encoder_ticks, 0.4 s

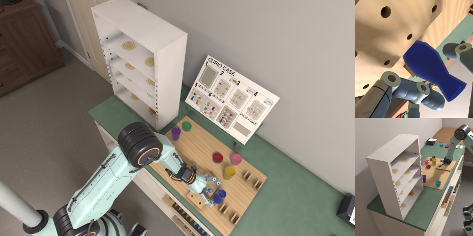R joints 28 33 123 69 -39 -18, 353 -385 54, 9 -76 -64, 7 -64 76, 71, tips 0 28 102, 44 26 147, -44 25 146. Torso joints 264. Base. Camera 6 -301 1071, 54 21 -82, 45 -89 7
2367,2428,3444,2836,1608,1843,71,0,28,102,44,26,147,-44,25,146,264,0,0,2048

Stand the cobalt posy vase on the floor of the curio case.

2393,2473,3409,2792,1614,1867,70,0,28,102,44,25,147,-44,25,146,264,0,0,2048
